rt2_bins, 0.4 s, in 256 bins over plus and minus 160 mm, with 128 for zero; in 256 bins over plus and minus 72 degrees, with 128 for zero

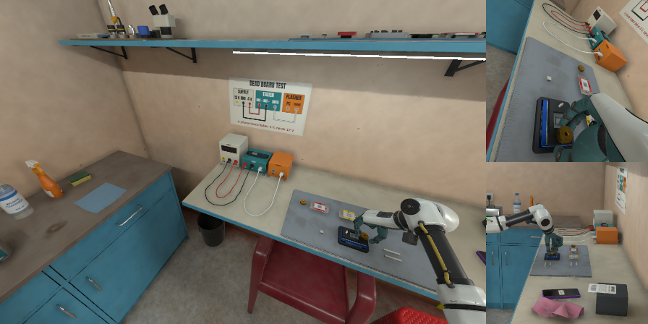R 501 -431 50, 0 -1 -100, 75 66 -1, 28, tips 15 25 124, 24 68 126, 6 69 126, -10 40 66, -21 39 60. Base. Camera 83 -3 653, 82 4 -56, 4 -100 0

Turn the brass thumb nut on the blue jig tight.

0 129 127 128 128 128 185 180 128 128 128 128 128 128 128 128 128 128 128 128 128 128 128 128 128 128
